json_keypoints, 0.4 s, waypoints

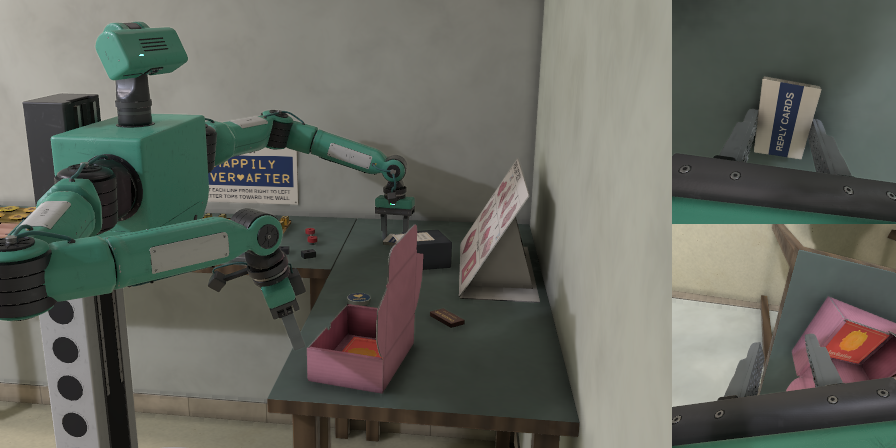R 490 -316 146, 24 21 -95, -45 89 8, 44. L 514 679 16, 2 -1 -100, -99 11 -2, 53. Base. Camera 843 -1487 714, -22 93 -29, 97 23 -1
{"right": {"points": [461.4, -340.3, 260.3, 504.1, -343.9, 143.7, 475.2, -287.1, 148.9]}, "left": {"points": [512.4, 680.0, 135.9, 478.4, 683.4, 15.3, 550.5, 675.1, 16.6]}, "base": [0.0, 0.0, 0.000]}

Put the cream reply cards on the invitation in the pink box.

{"right": {"points": [461.3, -340.5, 260.3, 504.1, -343.9, 143.7, 475.2, -287.2, 149.0]}, "left": {"points": [512.7, 680.2, 164.5, 480.9, 683.2, 44.0, 548.4, 675.5, 45.1]}, "base": [-0.2, -0.2, 0.000]}
